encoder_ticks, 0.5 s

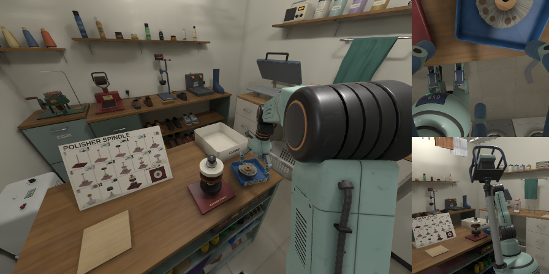R joints 41 9 99 8 63 84, 342 -287 156, 0 0 -100, -61 -79 0, 112, tips 0 -64 146, 56 32 147, -56 32 147. Torso joints 162. Base. Camera 57 163 613, 72 -44 -54, -52 -85 0
2514,2155,3178,2140,2767,2999,112,0,-64,146,56,32,147,-56,32,147,162,0,0,2048

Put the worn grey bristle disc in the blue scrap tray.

done
